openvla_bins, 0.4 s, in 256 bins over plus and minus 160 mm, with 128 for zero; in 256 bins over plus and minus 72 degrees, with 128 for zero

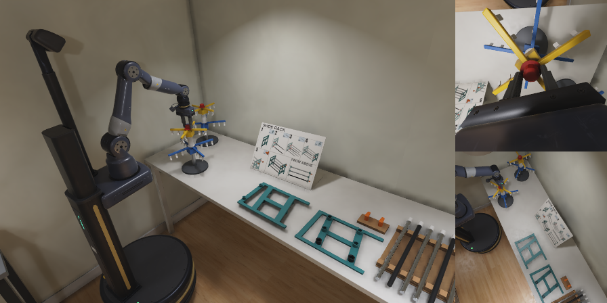R -245 -159 1698, 9 87 48, -86 -18 48, 41. Base. Camera 960, -10 -87 -48

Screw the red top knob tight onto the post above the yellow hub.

127 128 128 123 83 102 94 128 128 128
